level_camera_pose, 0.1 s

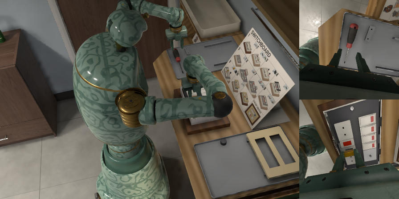R 91 1124 1017, 0 100 0, 99 0 17, 29. L 31 1132 1412, 0 100 0, 98 0 19, 44. Base. Camera 1242, -8 74 67, 99 11 0
R523781504500600500599500517029 L508783603500600500598500519044 B500500500

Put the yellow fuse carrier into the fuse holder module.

R523781504500600500599500517000
